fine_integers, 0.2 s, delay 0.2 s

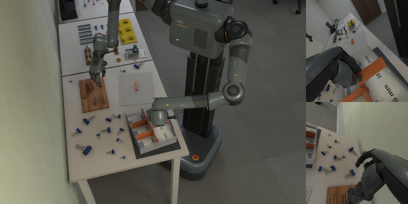R 419 -405 225, 0 -1 -100, 97 25 0, 40, tips 17 8 117, 27 85 118, 6 44 75, -13 40 67. L 436 -27 115, -10 -4 -99, 62 78 -10, 0, tips 17 -40 123, 24 -53 125, 6 -53 125, -14 -43 56. Base. Camera 1275 521 1383, -56 -37 -74, -53 85 -3
41880,-40459,22544,19275,24778,-75,4035,1741,752,11678,2722,8489,11801,560,4384,7484,-1312,4041,6652,43632,-2699,11541,-10109,-28876,1137,0,1684,-3960,12333,2405,-5349,12476,560,-5265,12462,-1357,-4297,5620,0,0,0

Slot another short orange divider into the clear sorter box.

41941,-40446,22540,19277,24780,-77,4044,1763,785,11666,2772,8481,11806,560,4404,7441,-1323,4040,6663,43651,-2612,11087,-10380,-28977,1434,0,2115,-6557,11138,2301,-3810,11782,560,-3996,11749,-1347,-4301,5612,5,0,0
